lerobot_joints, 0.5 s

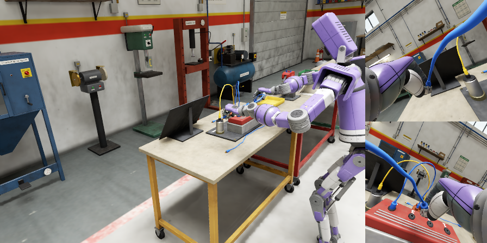R joints 93 23 -92 107 3 -80 99, 577 30 234, 55 14 -82, 84 -6 54, 7, tips 15 30 124, 16 60 125, 7 45 63, -10 37 58. L joints 33 66 -22 101 8 -24 69, 590 394 217, 64 -6 -76, -76 -14 -63, 2, tips 15 -33 124, 16 -57 126, 7 -44 65, -10 -38 59. Torso joints 489. Base. Camera -322 1686 791, 66 -66 -35, -72 -69 -7
{"right_j1.pos": 92.6, "right_j2.pos": 23.4, "right_j3.pos": -91.5, "right_j4.pos": 107.4, "right_j5.pos": 3.1, "right_j6.pos": -79.6, "right_j7.pos": 99.0, "right_grip.pos": 7, "right_thumb_x.pos": 15.5, "right_thumb_y.pos": 30.5, "right_thumb_z.pos": 123.6, "right_index_x.pos": 15.6, "right_index_y.pos": 60.1, "right_index_z.pos": 124.7, "right_middle_x.pos": 6.9, "right_middle_y.pos": 44.6, "right_middle_z.pos": 62.9, "right_ring_x.pos": -9.9, "right_ring_y.pos": 37.5, "right_ring_z.pos": 58.4, "left_j1.pos": 33.3, "left_j2.pos": 66.0, "left_j3.pos": -22.1, "left_j4.pos": 100.9, "left_j5.pos": 8.3, "left_j6.pos": -24.2, "left_j7.pos": 68.9, "left_grip.pos": 2, "left_thumb_x.pos": 14.6, "left_thumb_y.pos": -33.3, "left_thumb_z.pos": 124.3, "left_index_x.pos": 16.1, "left_index_y.pos": -57.0, "left_index_z.pos": 125.6, "left_middle_x.pos": 6.6, "left_middle_y.pos": -44.2, "left_middle_z.pos": 64.8, "left_ring_x.pos": -9.9, "left_ring_y.pos": -38.1, "left_ring_z.pos": 58.7, "t1.pos": 489.0, "forward.pos": 0.0, "left.pos": 0.0, "turn_left.pos": 0.0}

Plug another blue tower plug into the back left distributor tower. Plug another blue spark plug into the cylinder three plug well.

{"right_j1.pos": 92.6, "right_j2.pos": 23.2, "right_j3.pos": -91.5, "right_j4.pos": 107.2, "right_j5.pos": 3.2, "right_j6.pos": -79.7, "right_j7.pos": 98.9, "right_grip.pos": 0, "right_thumb_x.pos": 17.9, "right_thumb_y.pos": 50.2, "right_thumb_z.pos": 116.8, "right_index_x.pos": 18.7, "right_index_y.pos": 42.4, "right_index_z.pos": 117.8, "right_middle_x.pos": 6.9, "right_middle_y.pos": 44.6, "right_middle_z.pos": 62.8, "right_ring_x.pos": -9.9, "right_ring_y.pos": 37.4, "right_ring_z.pos": 58.4, "left_j1.pos": 33.4, "left_j2.pos": 66.0, "left_j3.pos": -22.2, "left_j4.pos": 100.6, "left_j5.pos": 8.4, "left_j6.pos": -24.0, "left_j7.pos": 68.8, "left_grip.pos": 0, "left_thumb_x.pos": 17.9, "left_thumb_y.pos": -55.3, "left_thumb_z.pos": 116.5, "left_index_x.pos": 19.9, "left_index_y.pos": -36.6, "left_index_z.pos": 117.2, "left_middle_x.pos": 6.5, "left_middle_y.pos": -44.0, "left_middle_z.pos": 65.4, "left_ring_x.pos": -9.9, "left_ring_y.pos": -38.1, "left_ring_z.pos": 58.8, "t1.pos": 489.0, "forward.pos": 40.1, "left.pos": -81.6, "turn_left.pos": 3.6}
